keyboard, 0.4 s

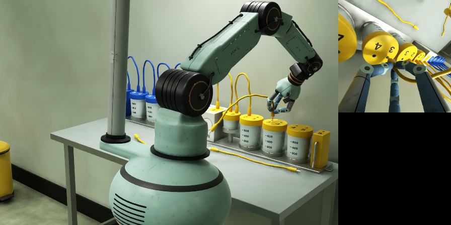R 413 484 1791, -36 83 42, -61 -55 57, 7, tips 0 -12 144, 11 5 145, -10 5 145. Base. Camera 676, 0 27 96, 100 0 0

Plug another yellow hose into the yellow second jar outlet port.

> a1 f9 w9 z9
